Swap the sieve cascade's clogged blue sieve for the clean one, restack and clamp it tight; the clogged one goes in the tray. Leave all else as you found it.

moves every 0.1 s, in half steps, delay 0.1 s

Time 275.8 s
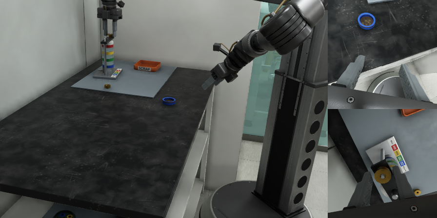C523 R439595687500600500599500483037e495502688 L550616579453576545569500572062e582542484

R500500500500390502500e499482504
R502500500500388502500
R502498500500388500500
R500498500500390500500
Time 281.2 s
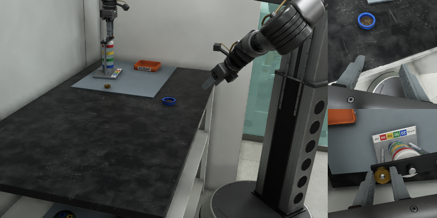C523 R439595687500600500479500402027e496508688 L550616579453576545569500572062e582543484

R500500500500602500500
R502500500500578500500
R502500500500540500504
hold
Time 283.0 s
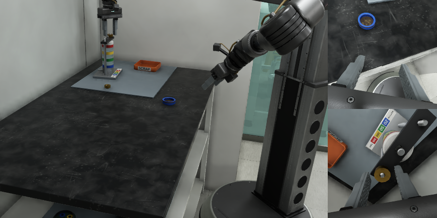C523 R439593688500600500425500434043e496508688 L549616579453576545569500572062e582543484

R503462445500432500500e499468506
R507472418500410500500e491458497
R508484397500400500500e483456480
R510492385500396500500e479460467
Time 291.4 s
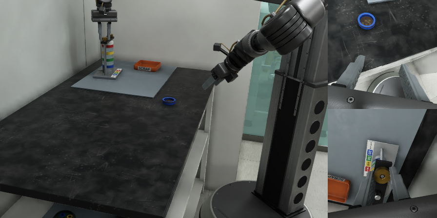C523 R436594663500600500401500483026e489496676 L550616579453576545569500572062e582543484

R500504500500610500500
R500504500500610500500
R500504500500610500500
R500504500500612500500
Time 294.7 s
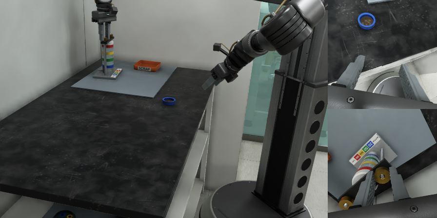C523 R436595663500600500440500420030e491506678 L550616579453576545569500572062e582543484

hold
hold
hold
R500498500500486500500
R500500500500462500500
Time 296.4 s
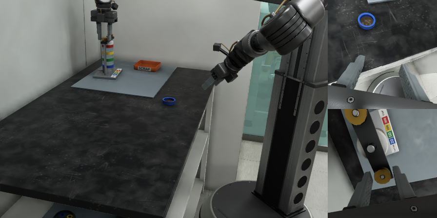C523 R436595663500600500600500496037e490499677 L550616579453576545569500572062e582543484

R500500500500390502500
R500498500500388500500
R500498500500388500500
R502500498500388500500
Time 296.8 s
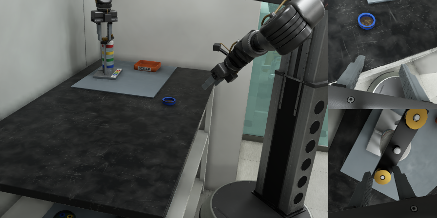C523 R436595664500600500578500562037e490497677 L550616579453576545569500572062e582543484

R502500500500388500500e498500500
R500500500500388500500
R500500502500390500500e500504500
R500498500500388502500
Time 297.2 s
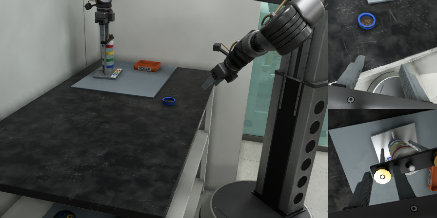C523 R436595664500600500509500600037e489496676 L550616579453576545569500572062e582543484

R500500500500388502500e499500504
R500498500500388500500e500502500
R502500500500388500500
R500500500500390500500e500500500
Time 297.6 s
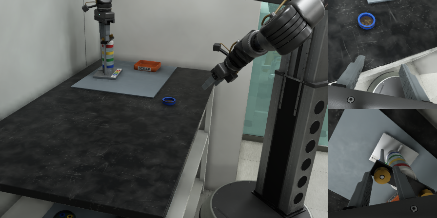C523 R436595664500600500433500574037e490496677 L550616579453576545569500572062e582543484

R500500500500390500500e498504500
R502500500500388500500
R500498500500390500500
R500498498500398500500
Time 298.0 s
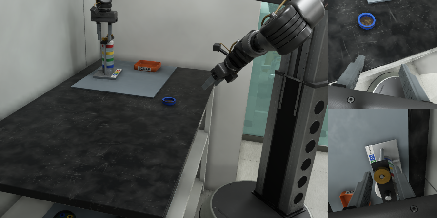C523 R436595664500600500400500493037e489494676 L550616579453576545569500572062e582543484

R500498498500424500500
R500500500500462500500
hold
hold
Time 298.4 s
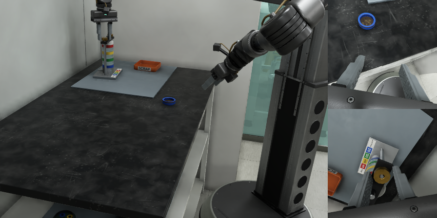C523 R436594663500600500413500451037e489493675 L550616579453576545569500572062e582543484

hold
R502498500500502500493
hold
hold
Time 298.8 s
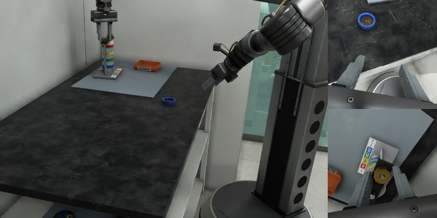C523 R436594663500600500413500451037e489493675 L550616579453576545569500572062e582543484

hold
R500500500500500500493
hold
R500500500500504500493
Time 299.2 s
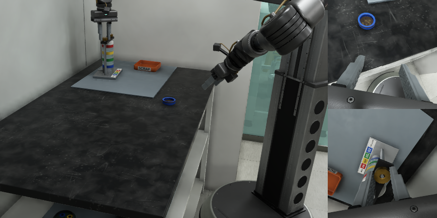C523 R436594663500600500413500451027e489493676 L550616579453576545569500572062e582543484

R500500500500524500500
R500500500500550500500
R500500500500580500500
R500500500500600500500
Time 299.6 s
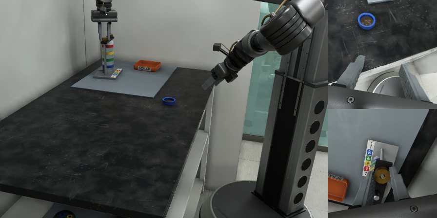C523 R436594663500600500403500474027e489494676 L550616579453576545569500572062e582543484

R500500500500608500500
R500500500500612500500
R500500500500614500500
R500500500500612500500
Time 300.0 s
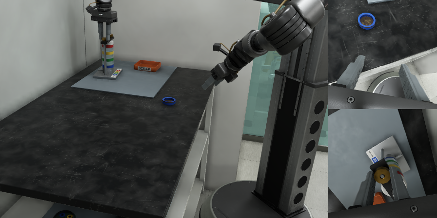C523 R436594663500600500414500551027e490497677 L550616579453576545569500572062e582543484

R500500500500610500500
R500500500500612500500
R500500500500612500500
R500500500500612500500
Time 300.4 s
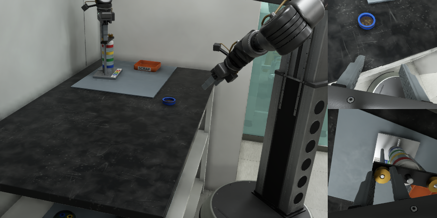C523 R436595663500600500478500598027e490501678 L550616579453576545569500572062e582543484

R500500500500612500500
R500500500500612500500
R500500500500610500500
R500500500500612500500
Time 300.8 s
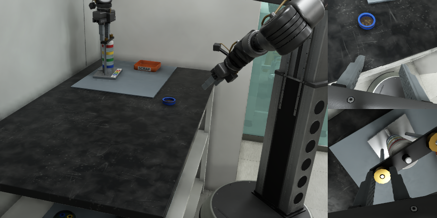C523 R436595663500600500556500583027e491504678 L550616579453576545569500572062e582543484

R500500500500612500500e500502498
R500500500500610500500
R500500500500610500500e502500500
R500500500500612500500e500496500
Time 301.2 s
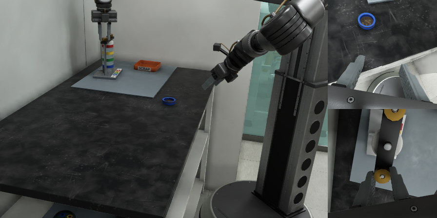C523 R436595663500600500599500517027e491505678 L550616579453576545569500572062e582543484

R500500500500612500500
R500500500500612500500e500496500
R500500500500612500500
R500500500500612500500e500500500
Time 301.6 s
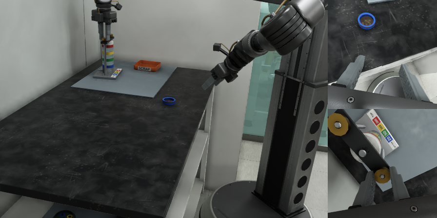C523 R436595663500600500580500440027e491505678 L550616579453576545569500572062e582543484

R500500500500614500500
R500500500500612500500e502498502
R500500500500612500500
R500500500500610500500e502498502
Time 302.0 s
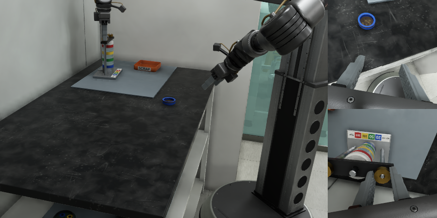C523 R436595663500600500511500401027e491506678 L550616579453576545569500572062e582543484

R500500500500604500500
R500500500500592500500
R500500500500558500500
hold
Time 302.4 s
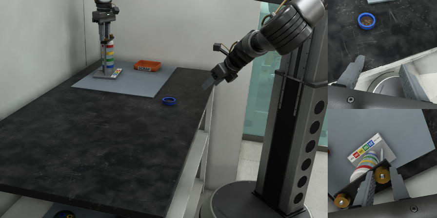C523 R436595663500600500444500417027e491506678 L550616579453576545569500572062e582543484

R500500500500504500500
hold
hold
R500500500500500500510
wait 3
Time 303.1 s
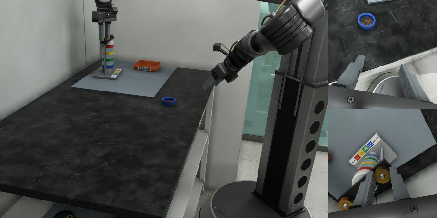C523 R436595663500600500440500420027e491507678 L550616579453576545569500572062e582543484

hold
hold
hold
hold
R502500500500486500500
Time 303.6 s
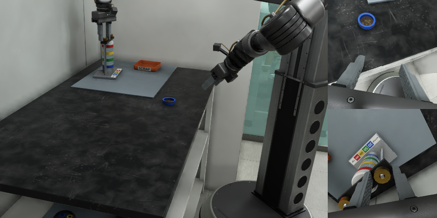C523 R436595663500600500440500420037e491507678 L550616579453576545569500572062e582543484

R500500500500462500500
R500498500500434500500
R500498500500410500500
R500498500500396500500e498482500
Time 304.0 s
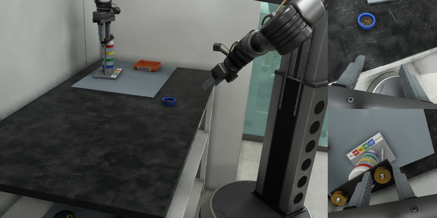C523 R436595664500600500463500407037e491506678 L550616579453576545569500572062e582543484

R500500500500388500500
R500500498500388500500
R502500498500388500500
R502500500500388502500
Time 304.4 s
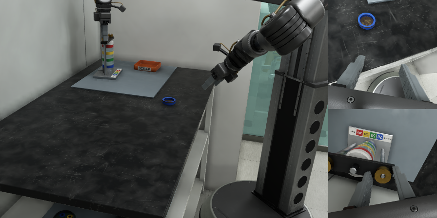C523 R436595663500600500539500408037e491503677 L550616579453576545569500572062e582543484

R500498500500388500500
R500498502500388500500e497478496
R500498500500388500500
R502500500500388500500
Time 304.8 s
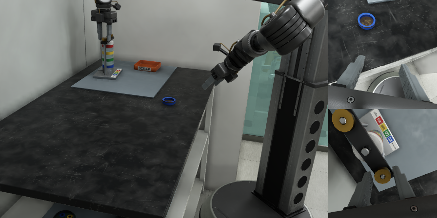C523 R436595664500600500597500476037e490499677 L549616579453576545569500572062e582543484

R500500498500388500500
R500500500500390500500
R500500498500390500500
R500500500500388500500e502494498
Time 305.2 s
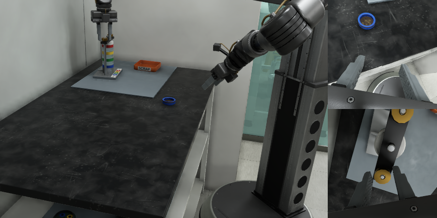C523 R436595664500600500584500554037e489496676 L550616579453576545569500572062e582543484

R500498500500388500500
R500498502500390500500e502502502
R500498500500388500500
R502502502500388500500e503504504
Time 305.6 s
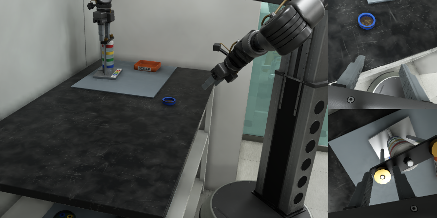C523 R436595663500600500529500596037e489496676 L550616579453576545569500572062e582543484

R500500498498388500500
R500500500500388500500e502500502
R500498498500386500500
R502500500500388500500e500504502
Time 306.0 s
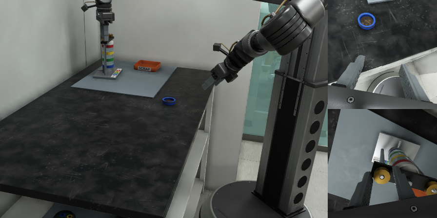C523 R436595663500600500450500587037e489496676 L550616579453576545569500572062e582543484

R500498500500388500500
R500500502500388500500e502500500
R500500500500388500500
R500500500500392500500
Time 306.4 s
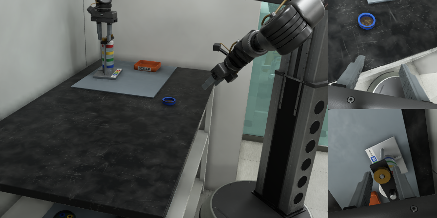C523 R436595663500600500403500523037e489495676 L550616579453576545569500572062e582543484

R500498498500398500500
R502498498500424500500
R502500500500462500500
hold
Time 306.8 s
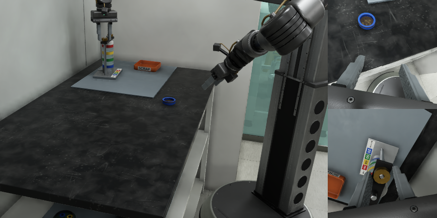C523 R436595663500600500411500455037e489493675 L550616579453576545569500572062e582543484

hold
R500500500500500500493
hold
R500498500500500500493
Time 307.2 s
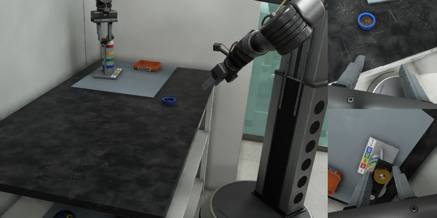C523 R436595664500600500413500451032e489493675 L550616579453576545569500572062e582543484

R500498500500502500493
hold
R500498500500500500493
R500498500500504500500
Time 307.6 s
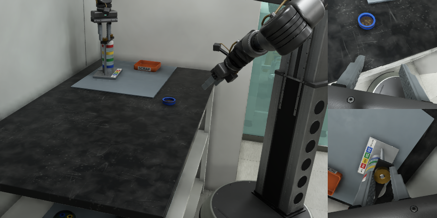C523 R436595664500600500413500451027e489493675 L550616579453576545569500572062e582543484

R500498500500524500500
R500498500500550500500
R500498500500580500500
R500498500500602500500
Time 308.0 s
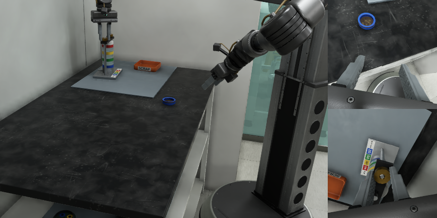C523 R436595664500600500404500474026e489494676 L550616579453576545569500572062e582543484

R500498500500610500500
R500498500500612500500
R500498500500614500500
R500498500500614500500
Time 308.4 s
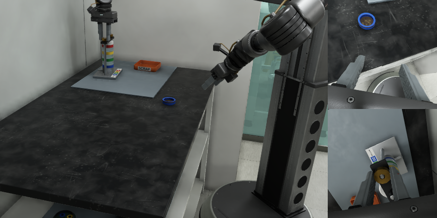C523 R436595664500600500414500551026e490498677 L550616579453576545569500572062e582543484

R500498500500612500500
R500498500500612500500
R500498500500612500500
R500498500500612500500
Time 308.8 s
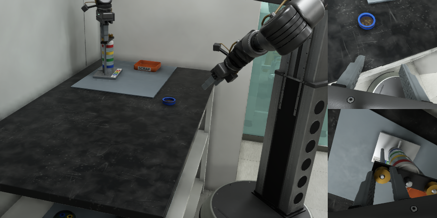C523 R436595663500600500468500595026e490501677 L550616579453576545569500572062e582543484

R498498500500612500500
R498498500500612500500
R500498500500610502500
R498498500500612500500
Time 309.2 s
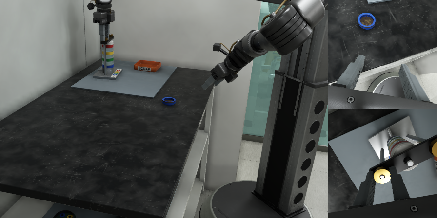C523 R436595663500600500556500583026e491505678 L550616579453576545569500572062e582543484

R500498500500612500500e500502500
R500498500500612500500
R500498500500612500500e498496500
R500498502500612500500
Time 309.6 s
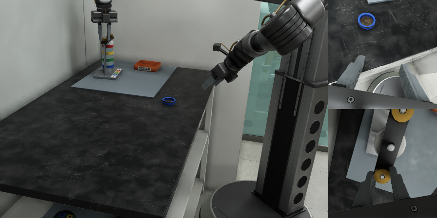C523 R436595663500600500599500516026e491506678 L550616579453576545569500572062e582543484

R500498502500610500500e498496500
R500498502500612500500
R500498502500612500500e498498500
R500498502500612500500
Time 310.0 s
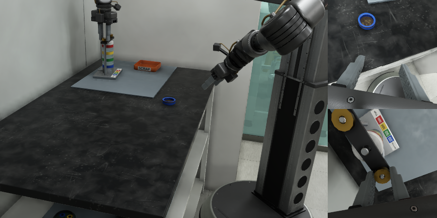C523 R436595663500600500586500448026e491506678 L549616579453576545569500572062e582543484

R500498500500612500500e498500498
R500498500500614500500
R500498500500612500500e500496498
R500498500500610500500
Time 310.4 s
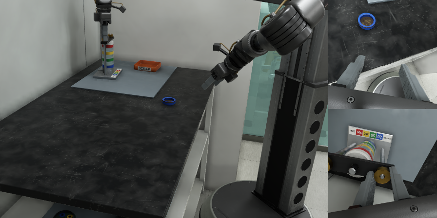C523 R436595663500600500520500402026e491506678 L549616579453576545569500572062e582543484

R500498500500606500500e498496498
R500498500500592500500
R500498500500556500500
R500498500500522500500
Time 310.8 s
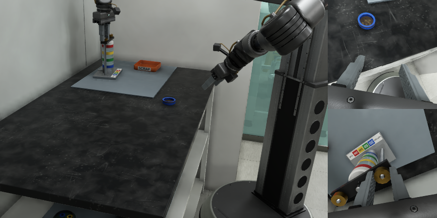C523 R436595663500600500449500414026e491506678 L550616579453576545569500572062e582543484

hold
hold
R500498500500500500511
hold
hold
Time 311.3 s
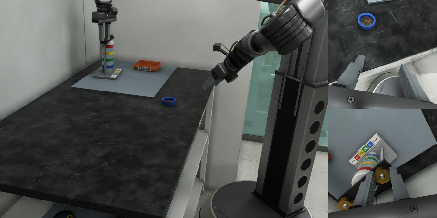C523 R436595663500600500440500420026e491506678 L550616579453576545569500572062e582543484

hold
R502500500500496500500
R502500500500476500500
R502500500500450500500
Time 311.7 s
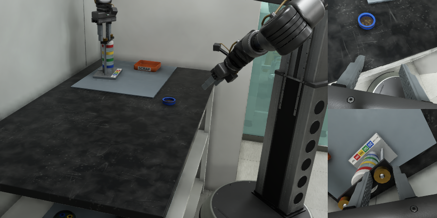C523 R436595663500600500441500419037e491506678 L550616579453576545569500572062e582543484

R500500500500422500500
R500500500500404500500
R500500500500396500500
R500498500500392500500e496482499
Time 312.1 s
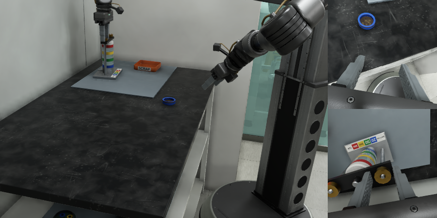C523 R436595663500600500488500401037e491505678 L550616579453576545569500572062e582543484

R502498500500390500500
R502498500500390500500
R500500500500392500500
R500500500502392500500
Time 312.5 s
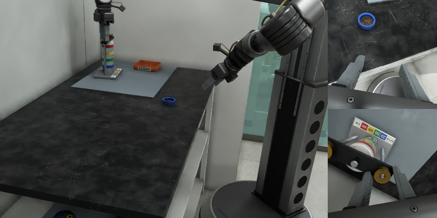C523 R436595664500600500562500421037e491502678 L550616579453576545569500572062e582543484

R500500498500392500500
R502500500500392500500e495478497
R500498500500392500500
R500498500500394500500
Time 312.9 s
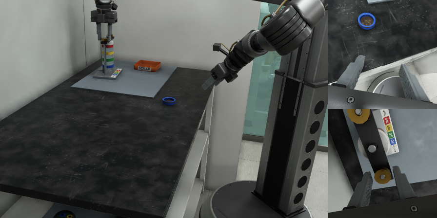C523 R436595664500600500599500489037e490499677 L549616579453576545569500572062e582543484

R500500498500392500500
R500500498500392500500e500498500
R500498500500392500500
R500498502500392500500e502502502
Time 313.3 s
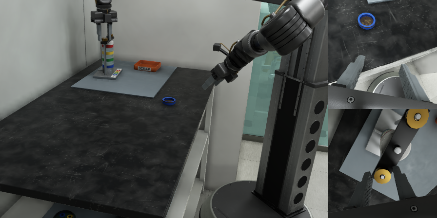C523 R436595663500600500572500570037e489496676 L550616579453576545569500572062e582544483

R500498500500392500500
R502502502500392500500e502500500
R502500500500390500500e503506504
R500498500498390500500
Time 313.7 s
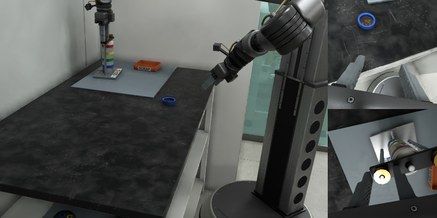C523 R436595664500600500501500600037e489496676 L550616579453576545569500572062e582543484

R500500500500392500500e500496500
R500500500500392500500e502500500
R500498498500392500500
R502500500500392500500e500500502
